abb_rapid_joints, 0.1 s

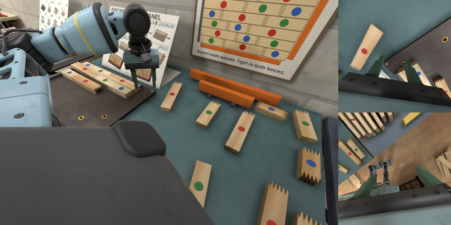R joints 39 130 33 119 144 -98 43, 305 -305 1158, 0 0 -100, 0 -100 0, 110. L joints 112 96 -67 115 96 -101 -98, 362 514 938, 0 1 -100, -89 46 0, 55. Torso joints 338. Base. Head 57 44. Camera 181 69 1243, 39 61 -69, 84 -54 0
T_ROB_R: MoveAbsJ [38.8,129.9,32.7,118.7,144.5,-98.4,42.8], vmax, fine, tool0;
T_ROB_R: g_MoveTo 110.0;
T_ROB_L: MoveAbsJ [112.1,96.5,-67.5,115.3,96.1,-101.1,-97.8], vmax, fine, tool0;
T_ROB_L: g_MoveTo 55.3;
Set_torso [338.1];
Set_base [0.0,0.0,0.0];
Set_head [57.2,43.8];

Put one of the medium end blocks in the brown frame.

T_ROB_L: MoveAbsJ [111.1,85.9,-65.7,115.0,95.2,-102.7,-98.8], vmax, fine, tool0;
